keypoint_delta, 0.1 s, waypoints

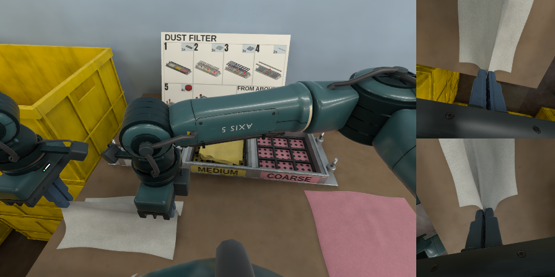R -76 373 196, 0 100 0, 8 0 100, 2. L -295 374 217, 0 100 0, -9 0 -100, 2. Base. Head 6 43. Camera 464, 0 68 73, 100 0 0

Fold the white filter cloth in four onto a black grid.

R505483497500500504500500496 L504484495500500507500500498 B500500500
